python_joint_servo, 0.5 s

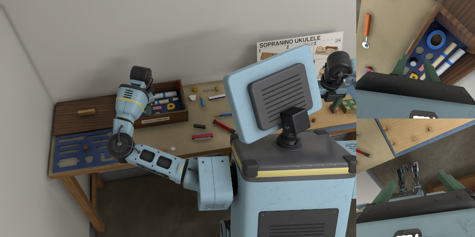R joints -3 136 82 119 -41 98 -104, 322 -174 272, 0 0 -100, 0 -100 0, 110. L joints 132 73 -84 91 -87 106 -45, 491 498 107, 0 0 -100, 89 45 0, 44. Torso joints 332. Base. Camera -424 351 1183, 62 0 -79, -3 -100 -3
right.servo_j([-0.047, 2.376, 1.432, 2.075, -0.708, 1.708, -1.818])
right.gripper.move(0.110)
left.servo_j([2.311, 1.271, -1.466, 1.581, -1.518, 1.846, -0.781])
left.gripper.move(0.044)
torso.move(0.332)
base.move(0.000, 0.000, 0.000)

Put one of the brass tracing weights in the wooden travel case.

left.servo_j([2.281, 1.637, -1.411, 1.821, -1.504, 1.872, -0.376])
